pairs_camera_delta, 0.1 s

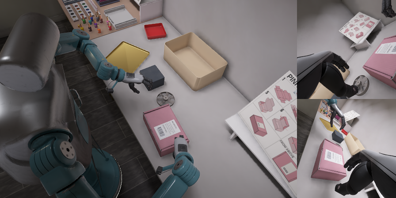R 121 221 901, 2 43 90, 13 -90 42, 52, tips 15 13 125, 21 80 126, 5 80 126. L -24 -48 1094, 42 51 75, -91 27 32, 53, tips 15 -13 124, 21 -80 125, 4 -80 125. Base. Camera 1030, 1 -58 -81

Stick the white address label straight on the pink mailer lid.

done
